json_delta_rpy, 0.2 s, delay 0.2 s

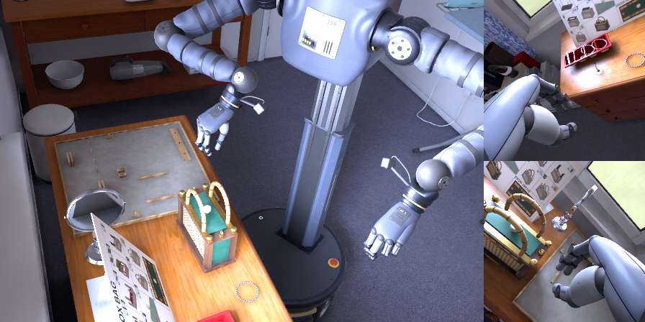R 415 -126 241, 0 0 -100, 96 -29 0, 20, tips 15 30 125, 24 64 126, 6 65 125, -10 40 66, -21 39 60. L 460 420 272, 0 0 -100, -98 17 0, 21, tips 15 -29 125, 24 -65 125, 6 -65 125, -10 -40 66, -21 -39 59. Base. Camera 1312 550 1202, -63 -40 -67, -60 79 9

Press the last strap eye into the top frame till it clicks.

{"right": {"position": {"x": -1.5, "y": -0.3, "z": 0.2}}}
